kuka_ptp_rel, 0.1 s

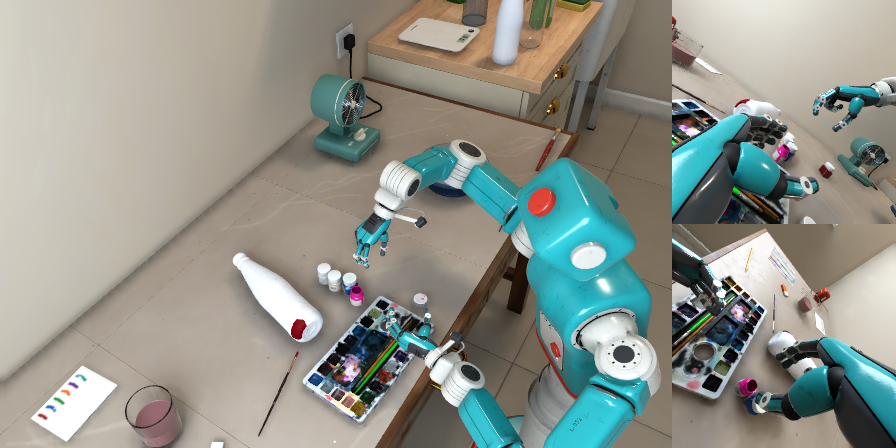R joints 126 70 -91 107 99 -71 14, 384 -196 146, 0 5 -100, 90 44 2, 34, tips 10 9 82, 16 53 83, 4 52 82, -6 26 43, -14 26 39. L joints 76 37 -89 118 129 20 26, 344 -85 99, -18 -98 8, -98 17 -7, 53, tips 10 0 82, 14 -63 82, 3 -63 83, -9 -63 80, -18 -63 71. Torso joints 180. Camera 547 554 966, -9 -72 -69, -98 19 -7

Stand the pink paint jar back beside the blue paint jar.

END
